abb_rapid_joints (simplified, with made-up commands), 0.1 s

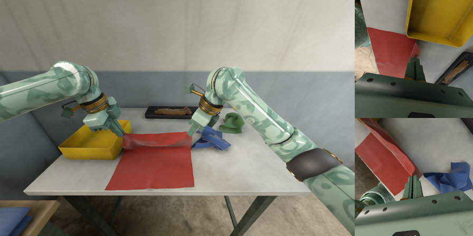R joints 88 20 -48 97 119 -130 -130, 572 -51 968, 20 34 -92, 89 -46 2, 2. L joints 115 50 -83 102 129 -104 -5, 569 212 968, 20 -20 -96, 98 1 20, 2. Torso joints 188. Base. Head 0 32. Camera 226 0 1242, 85 0 -52, 0 -100 0
T_ROB_R: MoveAbsJ [88.2,19.7,-47.6,97.5,119.2,-130.2,-130.3], v10, fine, tool0;
T_ROB_R: g_MoveTo 1.6;
T_ROB_L: MoveAbsJ [114.8,49.8,-83.2,102.0,129.1,-104.0,-4.7], v10, fine, tool0;
T_ROB_L: g_MoveTo 1.9;
Set_torso [188.3];
Set_base [0.0,0.0,0.0];
Set_head [0.0,31.6];

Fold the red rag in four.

T_ROB_R: MoveAbsJ [87.2,22.1,-49.1,104.3,120.1,-129.2,-126.2], v300, fine, tool0;
T_ROB_R: g_MoveTo 1.4;
T_ROB_L: MoveAbsJ [114.6,53.4,-83.2,109.5,128.0,-102.5,-1.6], v300, fine, tool0;
T_ROB_L: g_MoveTo 4.4;
Set_base [-0.1,0.0,0.0];
Set_head [-0.1,31.6];
